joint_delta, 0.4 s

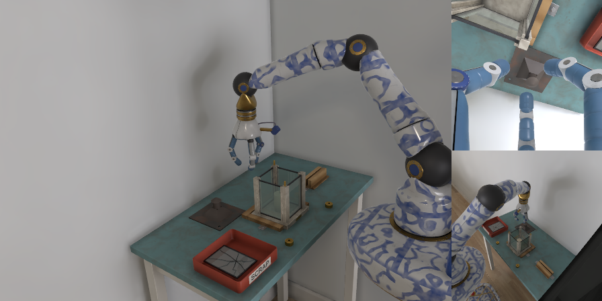R joints 25 40 49 85 -32 68 -54, 575 59 202, 2 1 -100, 14 99 1, 44, tips 0 -30 147, 26 15 146, -26 15 146. Torso joints 538. Base. Camera -168 1001 773, 61 -69 -40, -77 -64 -7

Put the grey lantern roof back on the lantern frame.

R340680469186436616353501t500500500i500500500m500500500 B500500500
